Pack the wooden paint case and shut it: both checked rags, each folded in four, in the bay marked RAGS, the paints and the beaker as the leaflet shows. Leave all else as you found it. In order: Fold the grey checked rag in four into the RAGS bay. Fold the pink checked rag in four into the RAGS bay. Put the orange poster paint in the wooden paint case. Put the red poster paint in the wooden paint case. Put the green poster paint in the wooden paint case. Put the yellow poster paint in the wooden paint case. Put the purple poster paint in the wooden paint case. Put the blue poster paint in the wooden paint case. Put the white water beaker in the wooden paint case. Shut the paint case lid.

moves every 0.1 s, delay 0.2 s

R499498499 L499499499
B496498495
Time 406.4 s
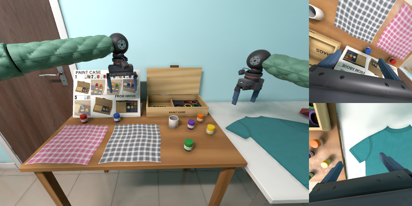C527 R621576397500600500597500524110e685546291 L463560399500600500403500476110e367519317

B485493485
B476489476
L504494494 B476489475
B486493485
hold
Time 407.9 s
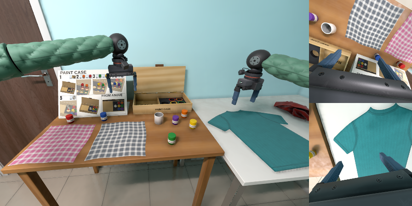C527 R621576397500600500597500525110e685545291 L463560399500600500403500476110e367520317

R465502492500489500500 L491506490500514500500
R457502492500487500494 L489509490500516500494
R453503491500486500500 L489510489500517500500
R453504491500486500494 L489510489500518500494
R454503491500487501500 L490508489500517500500e493508497
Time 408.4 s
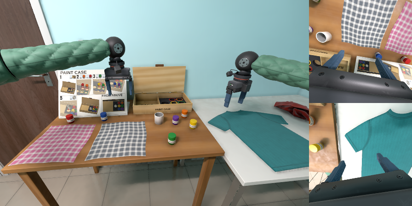C527 R601578394501600500590500544094e682540297 L459564394500600500400500502094e362524314

R454503490500487501494 L490509489500517500494
R454503490500486500500 L489509489500517500500
R453504490500486500494 L489510489500517500494
R453503491500486501500 L489509489500517500500
R453503491500486501494e477481528 L489509488500518500494
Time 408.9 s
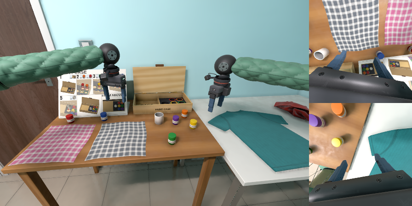C527 R576581389501600500575500566076e674531309 L453570389500600500406500534076e355529310

R454503491501486500500e474479529 L489509489500517500500
R454503490501486500493e473482529 L489509489500517500493
R454503490500487501500e471486530 L490509489500517500500
R454503491500487501494e469485530 L490509489500517500494
R454503491500486500500e466485531 L489509489500517500500
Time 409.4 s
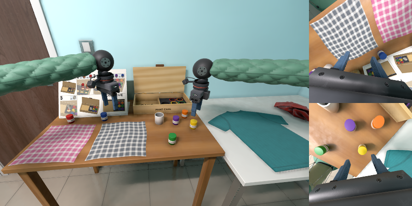C527 R551584384500600500555500583063e661522323 L448576383500600500423500563063e349534306

R453503490500486500494e464487531 L489510488500517500494
R454504491500487500500e464490530 L489509489500517500500
R454503491500486501494e463490529 L490508489500517500494
R454503491500486501500e461491529 L490509489500517500500
R454504491500486500494e459493529 L489509489500517500494
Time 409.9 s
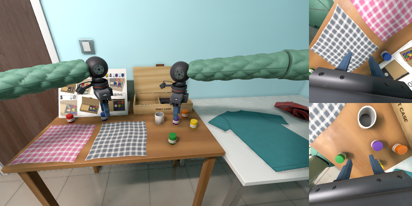C527 R526586380500600500531500595045e644513338 L442582378500600500448500585045e344539300

R453504490500486500500e457495528 L489510489500517500500
R453504490500486501494e456496526 L489509489500517500494
R454503491501487501500e457497524 L490509489500518500500
R457502492501487500497e457499523 L490508490500517500497
R466502493500490500500e465501518 L492507491500513500500
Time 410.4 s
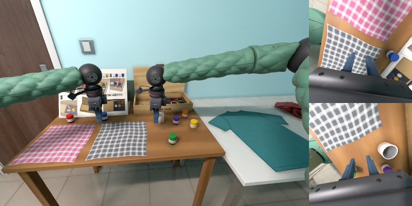C527 R500589375500600500505500600033e622509351 L437588372500600500479500598033e338543295

R476501494500493500500 L495504493500509500500
R489500497500496501500 L498501496
L500499498500501500500
hold
hold
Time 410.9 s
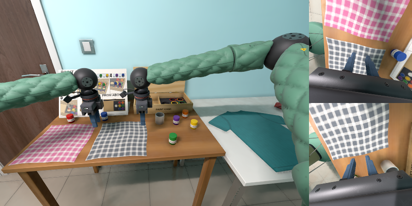C527 R489590373500600500493500600030e612508356 L434591370500600500493500600030e336545292

hold
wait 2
R501498498 L501497499
R502497498 L502497499
hold
hold
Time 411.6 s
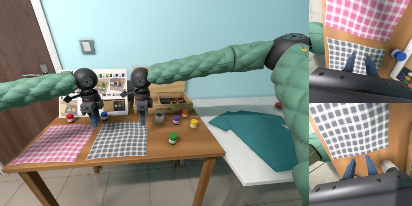C527 R490590373500600500493500600030e612508356 L435590370500600500493500600030e336545292

hold
R500510498 L501509496
R500521496500499500500 L501520494
R500529496e492515509 L501529493500499500500e499514501
R500531496500499500500e491514509 L502531492
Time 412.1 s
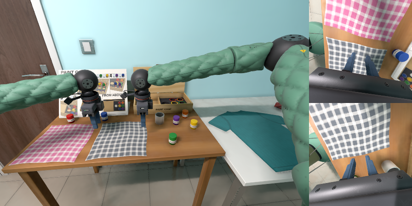C527 R490595373500600500493500600030e612511357 L435595369500600500493500600030e335547292

R500527497 L502526494500499500500
R500519498 L502518497
R501511498 L501511498
R500506498 L500506498
R500503499 L500503499
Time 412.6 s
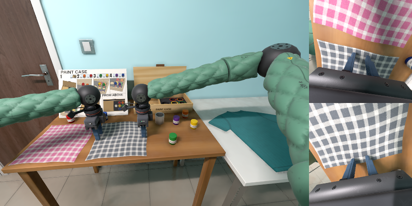C527 R490608371500600500492500600030e610516360 L436608366500600500492500600030e335553291

R500503500 L501503499
R501502500 L501502499
hold
hold
R500502499 L501502500
R501503499
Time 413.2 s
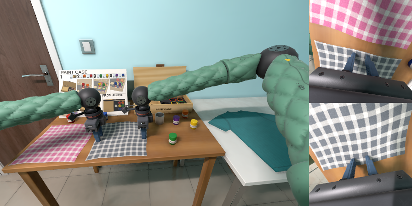C527 R489609372500600500492500600030e610517360 L435609367500600500492500600030e334554291

L501503500
R501503499500500500490 L501503500500500500490
R501503499500500500490 L501503500500500500490
R501503499500500500490 L501503500500500500490
R501503499500500500490 L501503500500500500490
R501503499500500500490 L501503500500500500490
R500503499500500500495 L501503499500500500490
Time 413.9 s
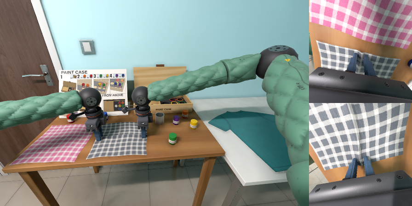C527 R489609372500600500492500600010e610517361 L435609367500600500491500600019e335554292

R500503499500500500495 L500503499500500500495
R501503499500500500495
hold
hold
hold
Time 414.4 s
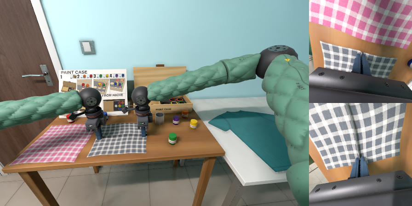C527 R489609372500600500492500600003e610517361 L435609367500600500491500600003e335554292

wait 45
R501502499 L500502499
R501496499 L500496499
R501490499 L500490499
R500486499e499494499 L501485498
R500485499 L501485498
R500490498 L501491499
hold
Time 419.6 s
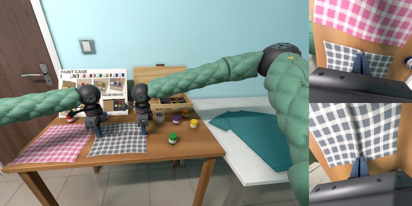C527 R489605371500600500492500600003e610514359 L436605366500600500491500600003e335552291

L500499500
hold
R501499499
hold
hold
R500488503 L500487502
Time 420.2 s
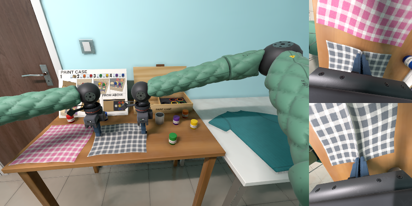C527 R490604371500600500492500600003e610514359 L436604367500600500491500600003e335552291

R500475508 L500475506
R500465513e498490497 L500465512e507485508
R500460517e497488497 L499460517500500500500e511482509
R498458522e495490498 L498458521e512483512
R498462524e493493499 L498461524e512486515
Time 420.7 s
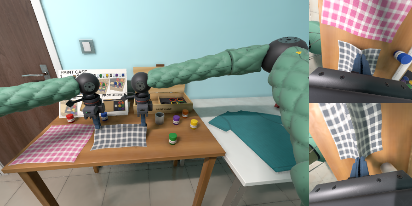C527 R489591377500600500492500600003e611509356 L435591372500600500491500600003e337545293

R499470520e492495501 L499469521e512490513
R499481512e494498502 L499481512501500500500
R500498500504500500500e497501502 L500499499504500500500
R501515487508500500500e500503501 L501515487508500501500
R502523478510500501500e502502500 L502523478510500501500
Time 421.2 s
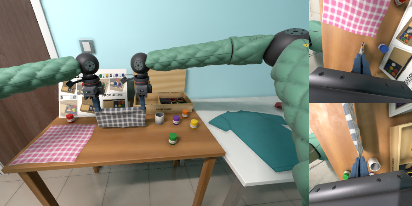C527 R488579385500600502492498600003e610505355 L434579380500600502492498600003e340539296

R502525473512500501500e502502501 L502526473512500501500
R503525471513500501500e499503502 L503525471513500501500
R503526470513500501500e496503503 L503526471513500501500
R503524472511500501500e493503504 L502524472511500501500
R503524472510500501500e490503506 L502523472510500501500
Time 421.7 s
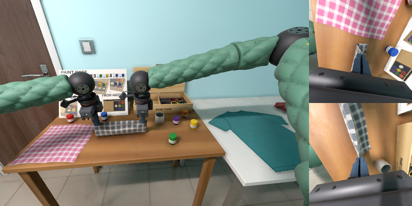C527 R490593372498597525492475597003e612504354 L436593366498597525492475597003e331546285

R503524472509500501500e488504507 L503523471509500501500
R503521473508500501500 L503521473508500501500
R503518476507500500500 L503518477507500500500
R502513482506500500511 L502513482506500500511
R502508489 L502507489
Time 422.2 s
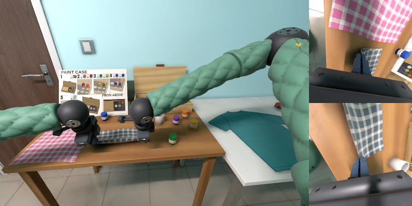C527 R491605358497591541492459591003e606505357 L437605352497591541492459591003e325553277

hold
hold
L501499500
hold
R500497498 L500497498
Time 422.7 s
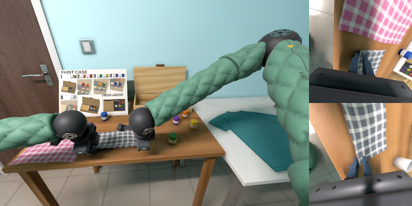C527 R491608355497590543492457590014e604506358 L437607350497590543492457590014e324555275

R499489494499500500500 L498489493498500500500
R498483490497502501503 L493482489496500500503
R497485492496508502500 L477483495494501500500
R495490498496514503500e491497502 L460488504492501500505e486494469
R491494503496517503500 L450491510492501499500e486496466
R490495505496517503500 L449492511492501499503
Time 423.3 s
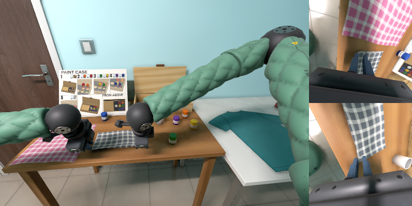C527 R490602352498592539501461592017e603503357 L429601348497593537493463593019e320551266

R490495505496517503500 L449492511491501500500
R491495505496517504503 L451491511492501500500
R491495505496517504500 L452490511492501500500
R490494505496517503500e487502505 L451491510492501500505e497498489
R490495505496517503500e487501505 L450491511492501500500e498497492
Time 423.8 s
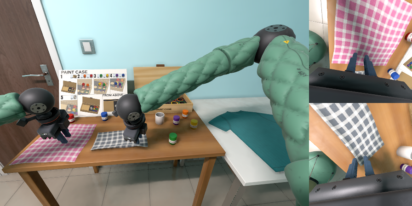C527 R484600355504595531533469589020e598503359 L401598354499598521494479598022e315551251

R490495504496517504504 L450491511492501500500e499497496
R490495505496518504500 L451490511492500500500
R490494505496518504500 L453490510492500501503
R490494504497517503500 L463493508494501501500
R490495505496517503503 L473494505496501500500
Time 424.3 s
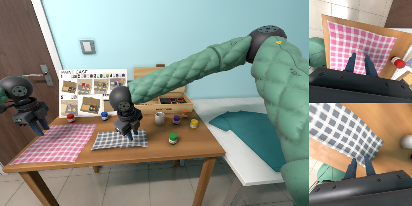C527 R478597358507597522563479575024e593503361 L373593361501600505496495600030e314549247

R489494505496517504500e489503504 L486496502
R489494505496517504500
R489494504497517504500 L501498499500500501500
R489495504496518504503
R489494505496517503500
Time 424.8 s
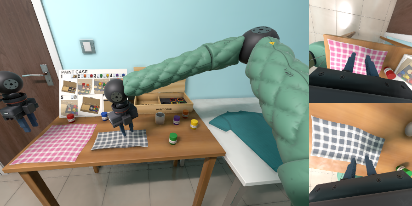C527 R472595361506599512585488551027e589504362 L363592363501600500497500600030e314549247

R490495505496517503500
R489495505496517504500e491503503
R490495504497516504500
R491494503497513503500
R494496502498509502503
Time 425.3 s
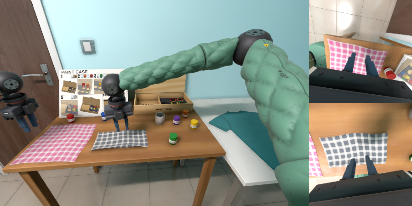C527 R465593364502600503598497520030e586504363 L363592363500600500497500600030e314549247

R498498501499505501500
hold
hold
R501498500
hold
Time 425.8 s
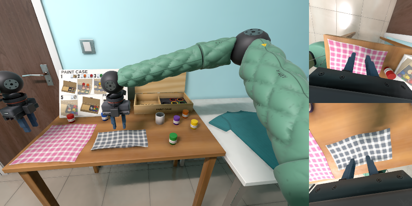C527 R463592365500600500600500509033e585505363 L363592363500600500497500600030e314549247

hold
R501499499
hold
R501500499500500500515
R502509500
R502520500500498501526
R502526501
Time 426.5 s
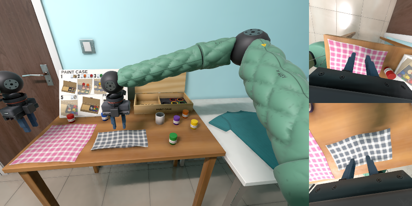C527 R463594365501600500600499509048e585506364 L363592363500600500497500600030e314549247

R502527500500498500500e491516508 L502498500
R501523499e490512506
R500518499
R501511500
R501505500
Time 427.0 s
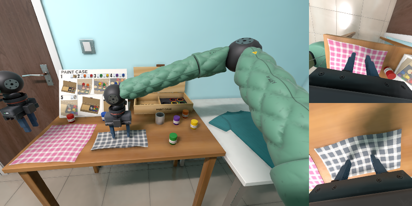C527 R463607366500600500599500512059e583512366 L363592363500600500497500600030e314549247

R502502499
R501501499
R501502499
R501504499
hold
R501504499500500500490
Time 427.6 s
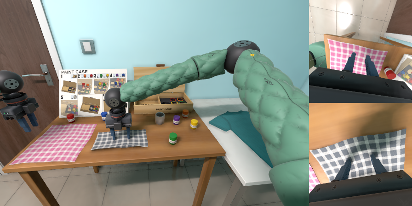C527 R463609366500600500599500512059e583514367 L363592363500600500497500600030e314549247

R501504499500500500490
R501504499500500500490
R501504499500500500490
R501504499500500500490
R502504499500500500490
R502504500500500500490
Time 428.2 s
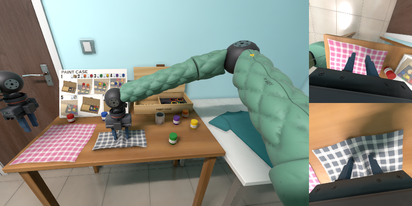C527 R463609366500600500599500512039e583513367 L363592363500600500497500600030e314549247

R501504500500500500490
R501504499500500500490
R501504499500500500490
R502504499500500500490
R502504499500500500491
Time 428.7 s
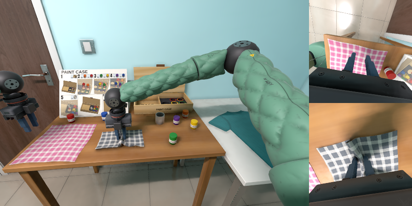C527 R463609366500600500599500512018e583514367 L363592363500600500497500600030e314549247

R501504499500500500494
R501504499500500500495
hold
hold
hold
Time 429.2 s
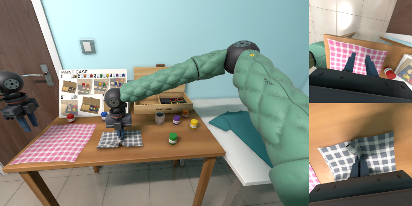C527 R463609366500600500599500512003e583514367 L363592363500600500497500600030e314549247

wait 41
R501503499
R501497499
R501490499
R501486499
R502485499
R502491499
hold
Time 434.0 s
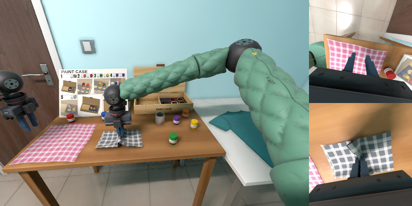C527 R463604366500600500599500512003e584512366 L363592363500600500497500600030e314549247

hold
hold
hold
R501484499e497495499
R501468499e499487495
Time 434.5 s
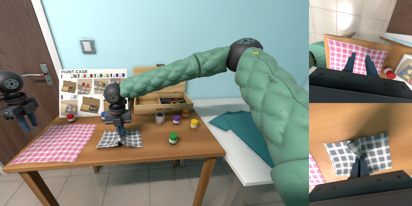C527 R463604366500600500599500512003e584512366 L363592363500600500497500600030e314549247

R501456499e501484493
R501449500e502483492
R502445502e502482492
R504447505e503485492
R509453517499501501500e510490493
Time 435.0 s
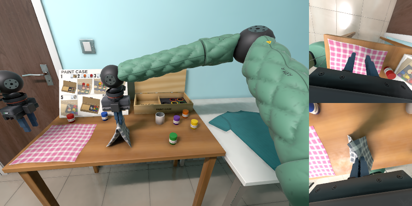C527 R463581366500600500599500512003e588501361 L363592363500600500497500600030e314549247

R516464529499501503500
R521475539500501504500
R523486544500501504500
R523490546500501504500e516515503
R524491547500501504500e514514502
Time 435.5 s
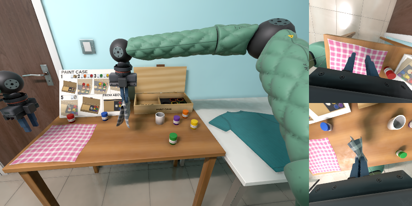C527 R471564383495600499599505510003e598500358 L363592363500600500497500600030e314549247

R523490545500501504500e511514503
R521491546500501505500e507515504
R518493548500501505500e501515506
R515497551500501504500e494516509
R508499551500501503500e485515512
